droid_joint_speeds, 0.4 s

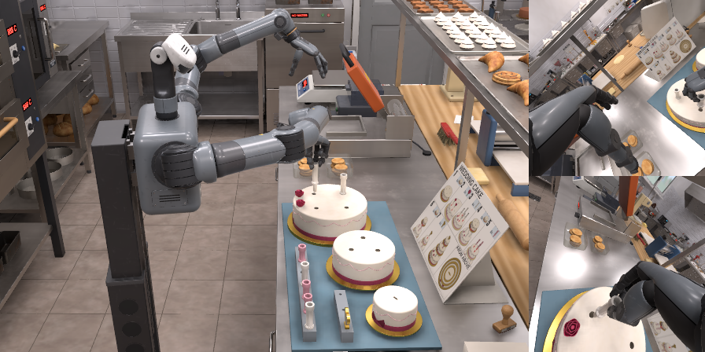R joints 96 9 -83 60 -102 50 -145, 529 266 230, 0 -1 -100, 73 68 -1, 15, tips 16 29 124, 25 59 126, 6 62 124, -14 43 56. L joints 56 105 -35 87 113 -74 -10, 545 512 480, -1 0 -100, -96 27 0, 96, tips 17 13 122, 29 -106 123, 6 -107 125, -18 -107 121. Torso joints 813. Base. Camera 148 -1612 1138, 10 89 -45, 99 -12 -2

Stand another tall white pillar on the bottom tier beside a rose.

[-0.01, 0.00, -0.01, 0.00, -0.01, -0.01, 0.01, 1.00, 0.000, -0.005, 0.000, 0.000, 0.004, 0.000, 0.000, 0.005, 0.001, 0.000, 0.000, 0.000, 0.00, 0.00, 0.00, 0.00, 0.00, 0.00, 0.00, 0.00, 0.000, 0.000, 0.000, 0.000, 0.000, 0.000, 0.000, 0.000, 0.000, 0.000, 0.000, 0.000, 0.000, 0.000, 0.000, 0.000]
